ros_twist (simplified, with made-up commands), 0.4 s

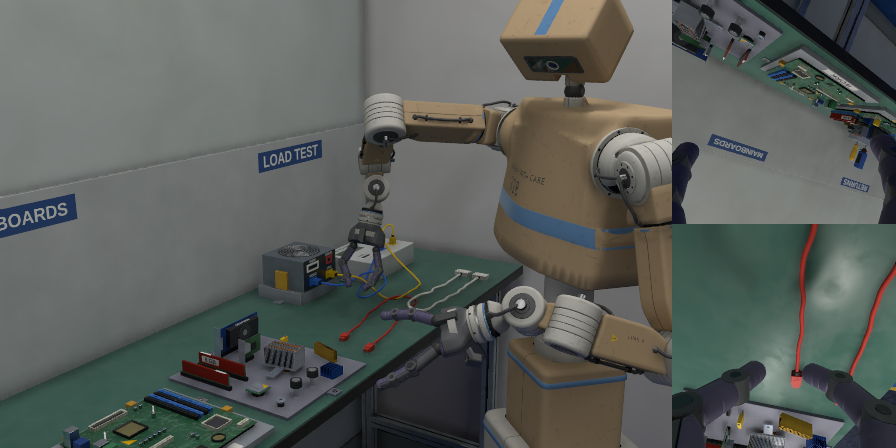R 362 -362 99, 26 23 -94, -81 59 -8, 27, tips 0 -22 146, 0 22 147. L 441 216 188, 83 -43 -35, 27 87 -42, 126, tips 0 75 146, 0 -74 147. Base. Camera 725 1308 689, -18 -95 -25, -98 19 -2

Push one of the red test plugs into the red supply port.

right_twist: {linear: {x: 0.075, y: 0.151, z: -0.064}, angular: {x: 0.48, y: -0.15, z: -0.04}}
right_gripper: {position: 0.027}
right_thumb: {thumb_x: 0.000, thumb_y: 0.000, thumb_z: 0.000}
right_index: {index_x: 0.000, index_y: 0.000, index_z: 0.000}
left_twist: {linear: {x: 0.000, y: 0.000, z: 0.000}, angular: {x: 0.00, y: 0.00, z: 0.00}}
left_gripper: {position: 0.126}
left_thumb: {thumb_x: 0.000, thumb_y: 0.000, thumb_z: 0.000}
left_index: {index_x: 0.000, index_y: 0.000, index_z: 0.000}
cmd_vel: {linear: {x: 0.000, y: 0.000}, angular: {z: 0.000}}
